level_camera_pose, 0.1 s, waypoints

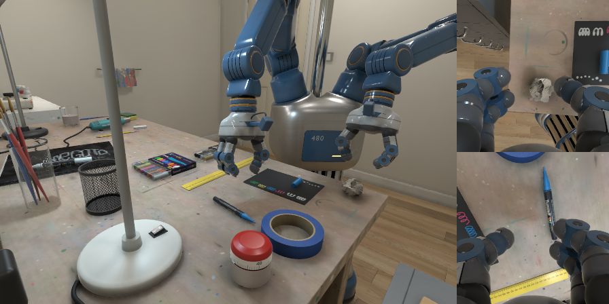R 36 210 518, 1 97 -25, -88 -11 -46, 39, tips 0 -32 116, 15 30 118, -15 31 117. L 313 191 536, -23 92 -30, -79 0 61, 44, tips 0 34 116, 15 -32 117, -15 -33 117. Camera 304, 1 33 94, 100 -2 0
R509553379501597475412489454039t500500500i500500500m500500500 L578548384477592470421500561044t500500500i500500500m500500500

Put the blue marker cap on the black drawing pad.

R510551381500597474410489457040m500500501 L589542378470587461421499561044
